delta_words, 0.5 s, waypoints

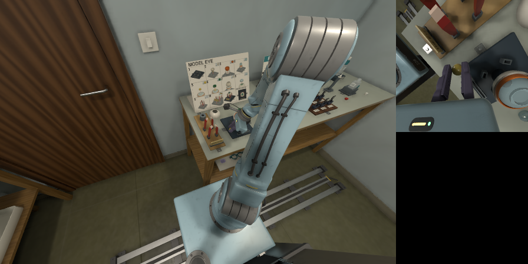R 173 519 455, -45 89 4, 10 1 99, 20. Base. Camera 601, 0 78 63, 100 0 0

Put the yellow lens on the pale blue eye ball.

R right 51 up 54 away 45 cw 19 close 3 B500500500
